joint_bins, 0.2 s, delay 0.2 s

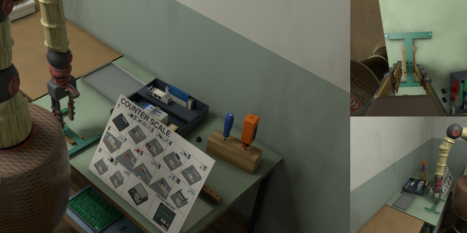R joints -2 8 57 109 -3 5 -62, 367 11 80, 0 -1 -100, 92 -39 0, 40. Torso joints 409. Base. Camera -845 -790 1367, 72 22 -66, 36 -93 8

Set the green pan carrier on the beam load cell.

128 128 128 128 128 128 128 78 128 128 128 128
